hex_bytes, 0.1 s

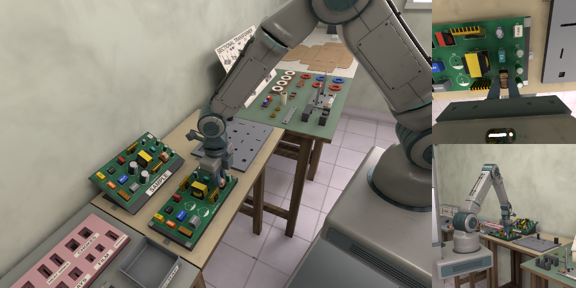R -38 550 502, 0 100 0, 51 0 86, 16. Base. Camera 1398, -6 63 78, 100 9 0

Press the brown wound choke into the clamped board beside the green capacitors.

800800834800800800FF9800800800
